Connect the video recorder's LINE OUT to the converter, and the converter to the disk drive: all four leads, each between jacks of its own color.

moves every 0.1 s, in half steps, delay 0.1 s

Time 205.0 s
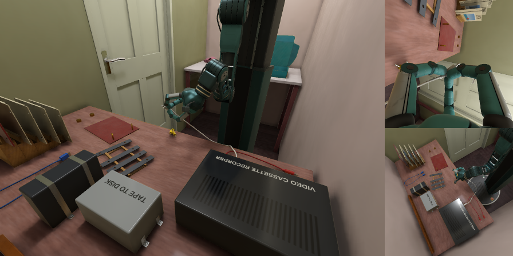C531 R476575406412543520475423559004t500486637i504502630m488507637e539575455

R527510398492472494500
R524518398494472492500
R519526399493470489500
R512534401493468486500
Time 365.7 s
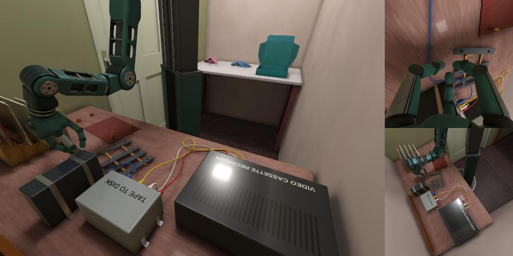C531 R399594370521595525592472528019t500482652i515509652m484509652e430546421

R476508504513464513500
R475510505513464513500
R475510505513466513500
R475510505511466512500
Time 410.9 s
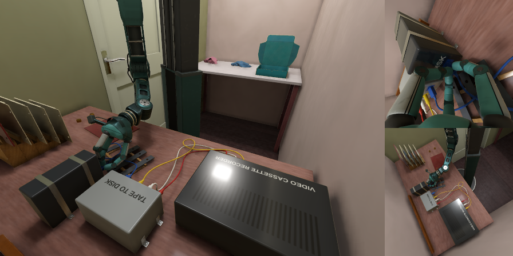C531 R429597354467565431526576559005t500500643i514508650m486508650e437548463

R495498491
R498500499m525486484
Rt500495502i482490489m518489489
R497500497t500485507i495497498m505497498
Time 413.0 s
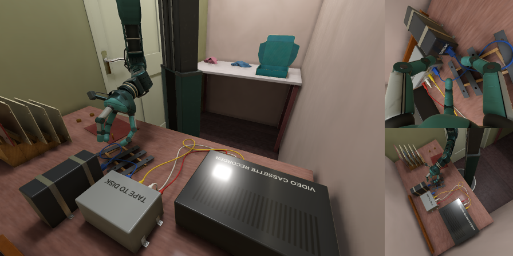C531 R435578367479578441525563574060t500461653i533519652m467519653e430543477

R507482511507496498500
R503490505
hold
hold
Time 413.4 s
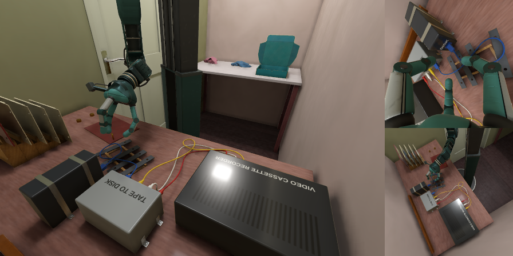C531 R437575370481581444525559577060t500461652i533519652m467519653e430543478

R500500500
hold
hold
hold
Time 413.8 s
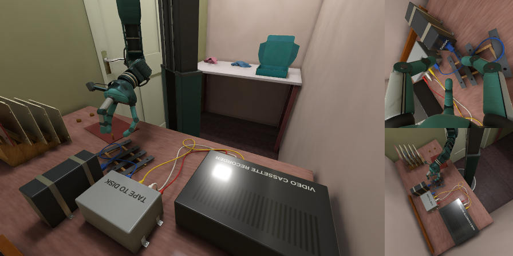C531 R437575370481581444525559577060t500461652i533519652m467519653e430543478

hold
hold
hold
hold
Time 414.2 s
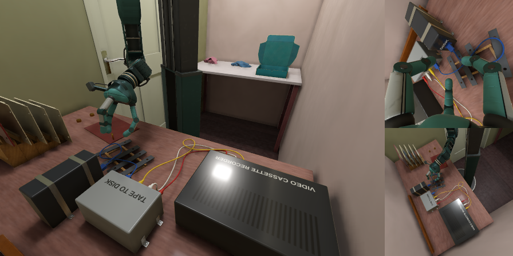C531 R437575370481581444525559577060t500461652i533519652m467519653e430543478

done
